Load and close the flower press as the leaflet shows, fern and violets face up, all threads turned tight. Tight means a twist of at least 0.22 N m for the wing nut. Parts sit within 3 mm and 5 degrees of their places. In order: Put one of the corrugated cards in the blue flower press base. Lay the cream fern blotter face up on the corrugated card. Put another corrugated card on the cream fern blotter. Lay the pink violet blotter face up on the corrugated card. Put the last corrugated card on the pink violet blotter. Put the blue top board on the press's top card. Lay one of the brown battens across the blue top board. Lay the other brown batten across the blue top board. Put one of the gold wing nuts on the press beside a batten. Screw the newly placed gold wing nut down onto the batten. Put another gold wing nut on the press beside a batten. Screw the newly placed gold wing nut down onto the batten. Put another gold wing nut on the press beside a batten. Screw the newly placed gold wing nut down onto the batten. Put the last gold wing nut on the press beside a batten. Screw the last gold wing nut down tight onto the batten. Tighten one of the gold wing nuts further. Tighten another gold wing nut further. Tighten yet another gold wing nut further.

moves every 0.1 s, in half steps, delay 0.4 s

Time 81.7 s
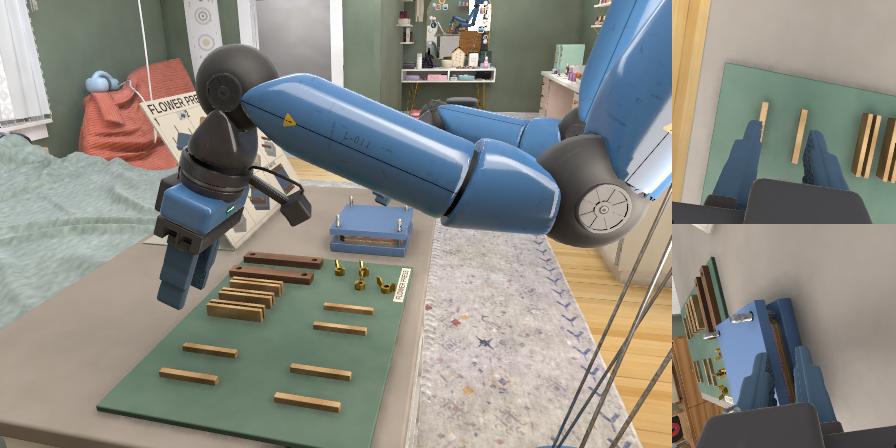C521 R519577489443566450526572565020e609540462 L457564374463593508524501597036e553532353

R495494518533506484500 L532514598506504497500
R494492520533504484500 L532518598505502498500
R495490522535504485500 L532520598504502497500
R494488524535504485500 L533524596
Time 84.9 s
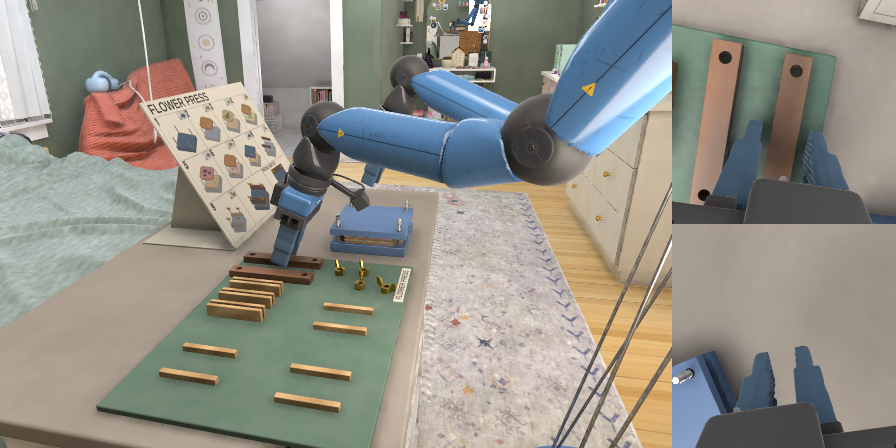C521 R515572502469594515544500590020e602540459 L475586437467594508525500597028e554526379

L500492500
L500482500
L502470501502504501500
L504464502500510500500
L505470507499518502500
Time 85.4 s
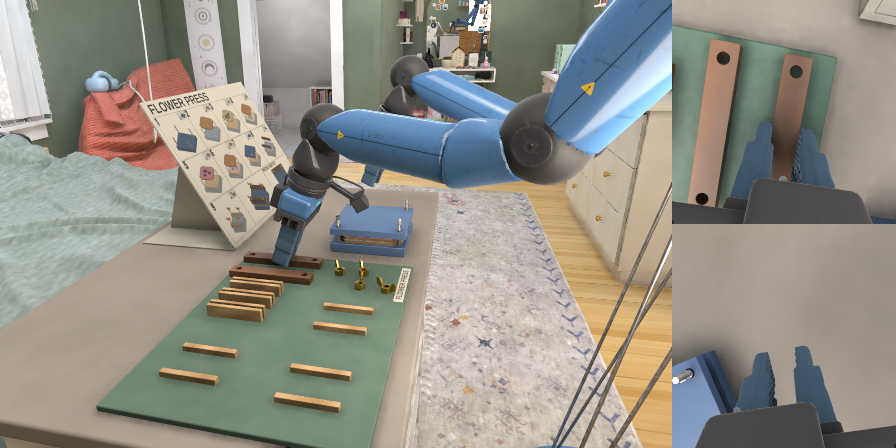C521 R515572502469594515544500590020e602540459 L475586437467594508525500597021e554526379

L507478513498526504500
L508486515498534504500
L507490517498536504500
L509492516498536504500
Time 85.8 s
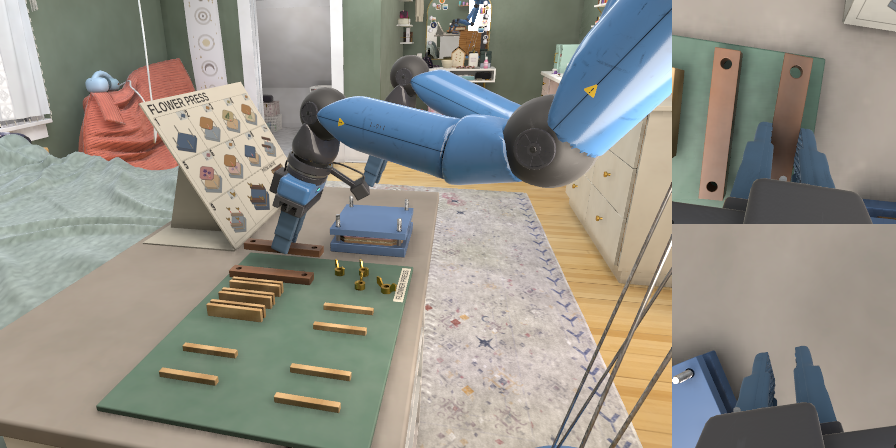C521 R515572502469594515544500590020e602540459 L475579437467594511533500595021e555526379

L511492517498538504500
L511490517497536505500
L513490518497536505500
L515490519495536504500
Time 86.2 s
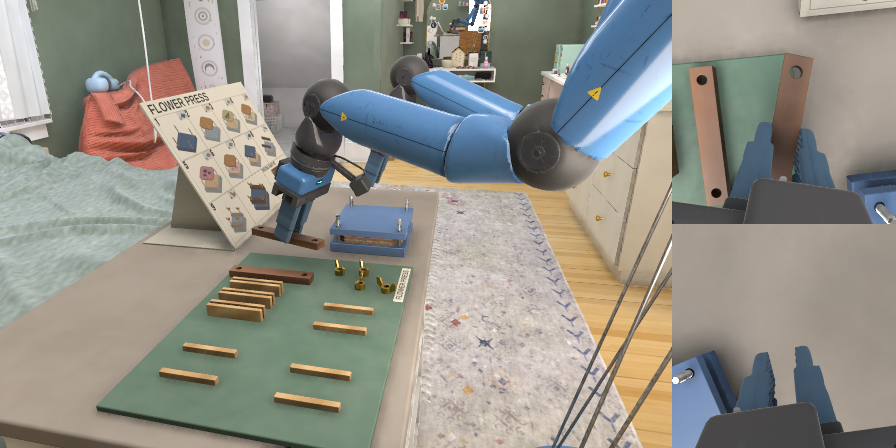C521 R515572502469594515544500590020e602540459 L477576441468593518556503582021e556527378

L516488522495536504500
L518486525495536504500
L522486527494536506500
L523484530493536505500
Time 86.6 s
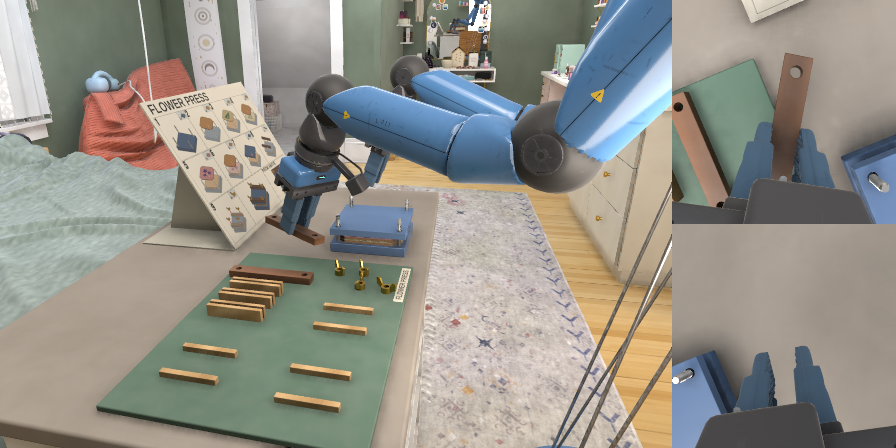C521 R515572502469594515544500590020e602540459 L480574445471592525577508563021e557527378

L526482532494536503500
L528482533495536502500
L530484534496536500500
L530484534496536498500
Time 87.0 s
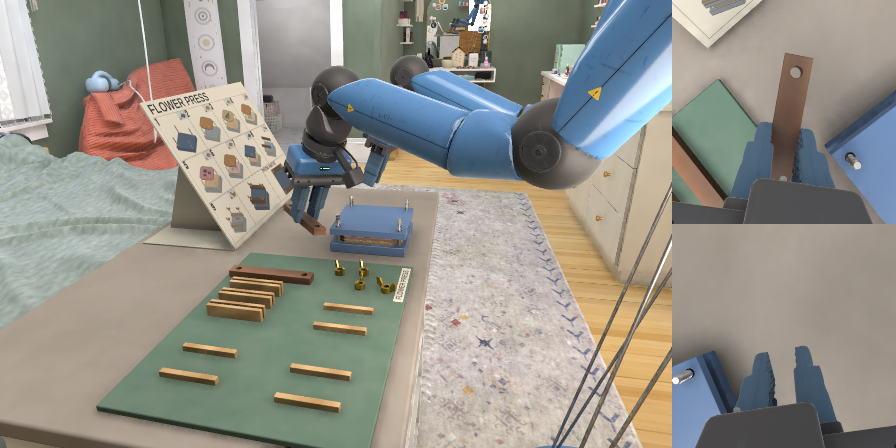C521 R515572502469594515544500590020e602540459 L484571451475593528591513538021e557527380

L532484533498536495500
L533484531500536491500
L532484528499534488500
L532488526501530485500
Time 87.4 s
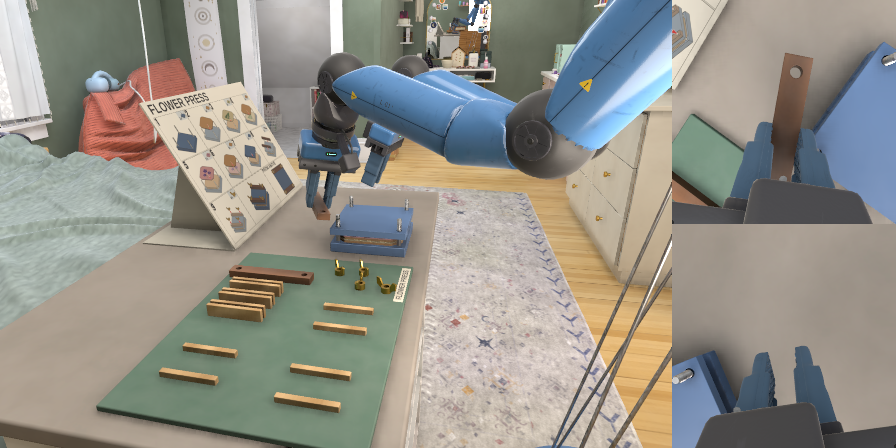C521 R515572502469594515544500590020e602540459 L491568459483594531598515511021e556524384

L528494524502526483500
L521504516502518488500
L511512508501510494500
L505514503
